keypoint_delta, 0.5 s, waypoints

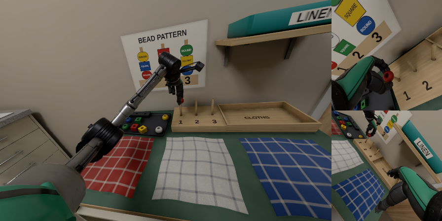R 365 116 149, 4 100 8, -20 -7 98, 96, tips 15 -12 123, 21 106 124, 4 106 125, -13 107 122, -28 104 102. L 37 246 510, -1 100 -1, -17 -1 -99, 30, tips 15 -25 124, 24 -71 125, 6 -68 125, -10 -42 56, -22 -42 51. Base. Head 32 17. Camera 381, -7 50 86, 99 14 0

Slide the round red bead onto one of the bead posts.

R500500500 L500531500503500515498500486t500492498i499505499m500504499r500500500l501501501
